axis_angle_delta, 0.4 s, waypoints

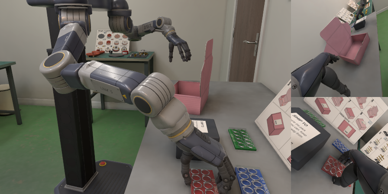R 584 -527 815, 0 0 -100, 98 20 0, 54, tips 16 14 124, 21 82 126, 4 83 125, -12 83 122, -28 83 109. L 397 220 965, 13 -12 -98, -74 65 -17, 96, tips 15 12 123, 21 -106 124, 4 -106 125, -13 -107 122, -27 -101 104. Base. Camera 587 -973 1158, -28 91 -32, 96 29 -1

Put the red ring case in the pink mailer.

right position: 0.0 0.0 0.6; rotation: -0.16 -0.99 0.01 0.8; gripper: 3.9; thumb: 0.0 1.9 -0.3; index: 0.0 -1.1 -0.1; middle: 0.0 -0.5 -0.1; ring: 0.0 -0.4 0.0; little: 0.0 -0.3 0.0
left rotation: -0.41 -0.30 -0.86 0.4; thumb: 0.0 0.0 0.0; index: 0.0 0.0 0.0; middle: 0.0 0.1 0.0; ring: 0.0 0.0 0.0; little: -0.1 -0.3 -0.1
base: 0.0 0.0 -0.1
